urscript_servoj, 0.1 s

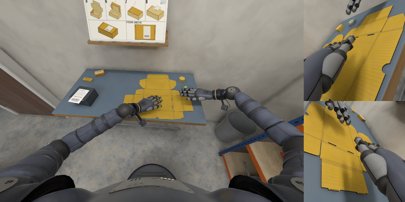R joints 35 55 -44 80 118 -54 -73, 550 -271 877, 13 32 -94, 38 86 34, 28, tips 54 104 74, 26 141 101, 5 153 102, -18 145 97, -40 121 88. L joints 29 32 -55 111 28 -47 17, 491 5 859, 20 -21 -96, -67 68 -29, 28, tips 56 -104 74, 27 -140 101, 4 -153 102, -18 -145 97, -40 -121 88. Torso joints 727. Base. Head 0 52. Camera 126 0 1431, 62 0 -79, 0 -100 0
servoj([0.6170, 0.9654, -0.7696, 1.4015, 2.0515, -0.9462, -1.2807]) # right
rq_move(181) # right
set_thumb([0.054, 0.104, 0.074]) # right
set_index([0.026, 0.141, 0.101]) # right
set_middle([0.005, 0.153, 0.102]) # right
set_ring([-0.018, 0.145, 0.097]) # right
set_little([-0.040, 0.121, 0.088]) # right
servoj([0.5033, 0.5536, -0.9680, 1.9299, 0.4903, -0.8163, 0.3011]) # left
rq_move(180) # left
set_thumb([0.056, -0.104, 0.074]) # left
set_index([0.027, -0.140, 0.101]) # left
set_middle([0.004, -0.153, 0.102]) # left
set_ring([-0.018, -0.145, 0.097]) # left
set_little([-0.040, -0.121, 0.088]) # left
set_torso([0.727])
set_base([0.000, 0.000, 0.0000])
set_head([-0.0001, 0.9060])

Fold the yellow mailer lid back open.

servoj([0.6835, 0.8459, -0.7622, 1.1243, 2.0579, -1.0892, -1.4637]) # right
rq_move(180) # right
set_thumb([0.055, 0.104, 0.074]) # right
set_index([0.027, 0.144, 0.097]) # right
set_ring([-0.018, 0.144, 0.098]) # right
set_little([-0.040, 0.122, 0.086]) # right
servoj([0.4812, 0.4730, -0.9863, 1.8379, 0.4132, -0.7856, 0.3057]) # left
set_thumb([0.057, -0.104, 0.074]) # left
set_index([0.027, -0.143, 0.097]) # left
set_middle([0.005, -0.153, 0.102]) # left
set_little([-0.040, -0.122, 0.086]) # left
set_head([0.0013, 0.9058])
